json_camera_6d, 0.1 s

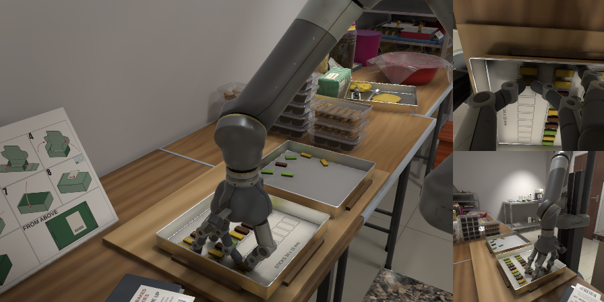R 33 211 868, 2 91 42, -82 -23 53, 7, tips 0 -17 175, 30 95 176, 0 13 177, -30 95 176. Camera 608, -1 -90 -43
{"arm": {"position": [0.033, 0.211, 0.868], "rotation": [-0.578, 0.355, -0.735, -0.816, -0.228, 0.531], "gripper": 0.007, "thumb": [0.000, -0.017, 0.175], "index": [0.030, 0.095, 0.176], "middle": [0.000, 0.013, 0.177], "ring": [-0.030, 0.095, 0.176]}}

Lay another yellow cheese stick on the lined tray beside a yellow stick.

{"arm": {"position": [0.033, 0.210, 0.868], "rotation": [-0.578, 0.355, -0.734, -0.816, -0.228, 0.532], "gripper": 0.011, "thumb": [0.000, -0.021, 0.175], "index": [0.030, 0.115, 0.164], "middle": [0.000, 0.018, 0.177], "ring": [-0.030, 0.112, 0.167]}}
